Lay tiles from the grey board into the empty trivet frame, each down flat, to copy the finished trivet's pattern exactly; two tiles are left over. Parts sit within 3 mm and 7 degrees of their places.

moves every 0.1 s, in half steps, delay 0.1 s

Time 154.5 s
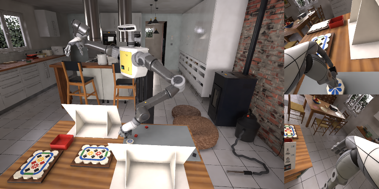C522 R355543582500600500420500439104t509490633i525612635m507613635r489613631e338519671 L464675474487597519590503544006t517465623i519434624m507452568r489454561e563590515

L411500432498468501500
L411500432498470501500
L415502435498472501500
L425506443498474501500
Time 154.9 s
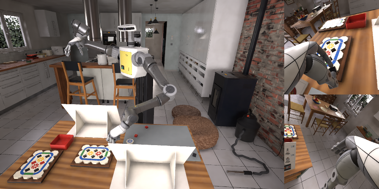C522 R355543582500600500420500439104t509490633i525612635m507613635r489613631e338519671 L445676459483597517578503562006t517465623i519434624m507452568r489454561e545606514

L439510455498478501500
L459516470498484501500
L475520483498490501500
L489512494
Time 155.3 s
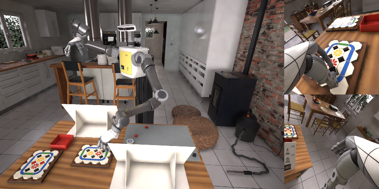C522 R355543582500600500420500439104t509490633i525612635m507613635r489613631e338519671 L435679451480597515570503571006t517465623i519434624m507452568r489454561e533614513

L498504501
hold
hold
hold
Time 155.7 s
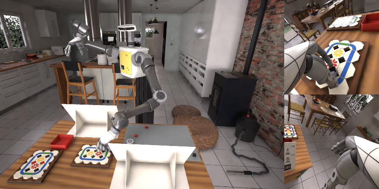C522 R355543582500600500420500439104t509490633i525612635m507613635r489613631e338519671 L435680451480597514570504572006t517465623i519434624m507452568r489454561e532614514

hold
L499500503498498495500
L499500503494496492500
L499502503
L500504504
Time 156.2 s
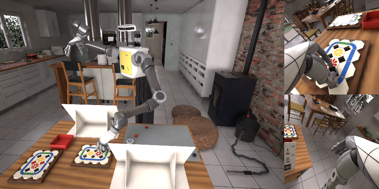C522 R355543582500600500420500439104t509490633i525612635m507613635r489613631e338519671 L435680451483598512568503573006t517465623i519434624m507452568r489454561e531616515

L499508503
L501512502
L501512502
L500508504
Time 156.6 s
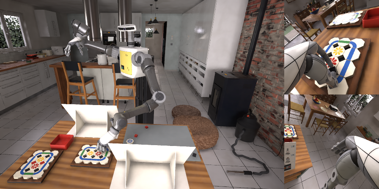C522 R355543582500600500420500439104t509490633i525612635m507613635r489613631e338519671 L435683451483598512568503573006t517465623i519434624m507452568r489454561e530617515

hold
L501498502
hold
hold
Lt501492497i501508496
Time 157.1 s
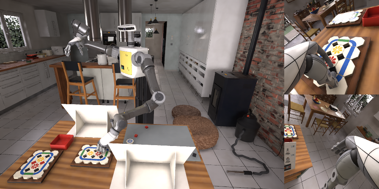C522 R355543582500600500420500439104t509490633i525612635m507613635r489613631e338519671 L435684451483598512568503573006t517465623i519434624m507452568r489454561e530617515

Lt500497499i500503499
Lt500501500i500499500
hold
Lt500501500i500498500
Lt500503500i500497500m500501503r500501503
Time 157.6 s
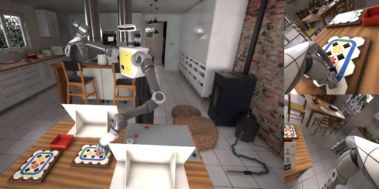C522 R355543582500600500420500439104t509490633i525612635m507613635r489613631e338519671 L435684451483598512568503573007t517466623i519433624m507452568r489454561e530617515

Lt499504500i499496500m500500506r500501506
Lm500500506r500501506
Lm500500507r500501506
Li500500499m500501506r500501505
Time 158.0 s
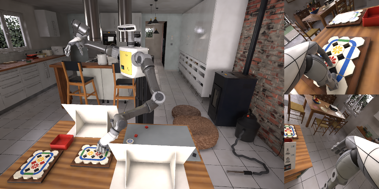C522 R355543582500600500420500439104t509490633i525612635m507613635r489613631e338519671 L435684451483598512568503573012t516469623i518429624m507452574r489455567e530617515

L502494505500498500500r500501503
L511480510499496498500m500500502
L525468517499494498500
L551468532500490500500
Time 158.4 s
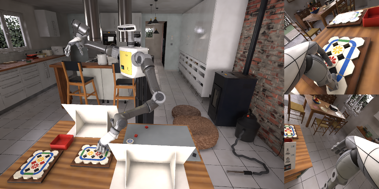C522 R355543582500600500420500439104t509490633i525612635m507613635r489613631e338519671 L436681451484598511567503574012t516470623i518430623m507453580r489456571e533617517

L572474549500484500500
L585484563500480500500
L587494569500480500500r500500501
L585500574499478498500
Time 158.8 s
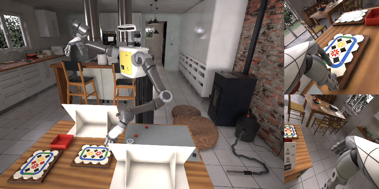C522 R355543582500600500420500439104t509490633i525612635m507613635r489613631e338519671 L452677462482598508557503582012t516470623i518429623m507453580r489456571e551619530

L581500576499478498500
L580500578499478498500
L580502578499480498500
L580504578500480500500
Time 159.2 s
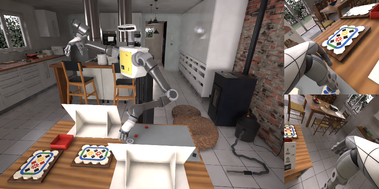C522 R355543582500600500420500439104t509490633i525612635m507613635r489613631e338519671 L469677477482598504543504590012t516470623i518429623m507453580r489456572e564622551

L577504576502480499500
L568508566501482497500
L556512552499484498500
L538516538499488498500
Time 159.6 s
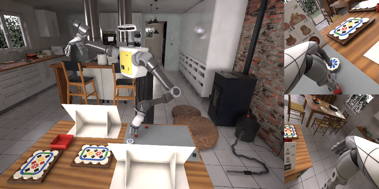C522 R355543582500600500420500439104t509490633i525612635m507613635r489613631e338519671 L485678491482598502530504595012t516470623i518429623m507453580r489456572e571623572

L524518525
L512514512502498499500
hold
hold
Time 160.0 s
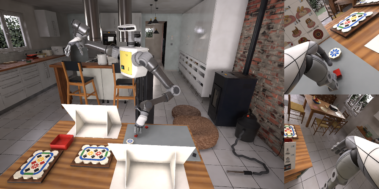C522 R355543582500600500420500439104t509490633i525612635m507613635r489613631e338519671 L489681495482598501526504596012t516470623i518429623m507453580r489456572e571623577

hold
L494510507
L489520509
L492520506
